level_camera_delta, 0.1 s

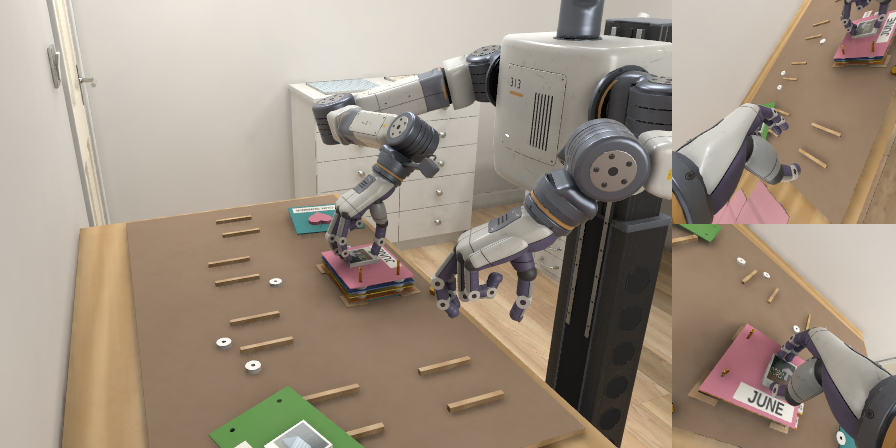R 37 457 967, 0 100 -2, -95 0 -32, 41, tips 15 19 124, 24 74 125, 6 76 125, -11 43 56, -22 41 51. L 174 371 622, 0 100 0, 97 0 -25, 58, tips 15 -10 124, 23 -83 125, 6 -83 125, -10 -40 66, -21 -39 60. Base. Camera 518, -1 39 92, 100 2 0

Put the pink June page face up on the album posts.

R500501500500500500497t501500500i500503500m500501500r501498505l501499504 L500500500500500500501t500500500i500500500m500500500r500500500l501500500 B500500500
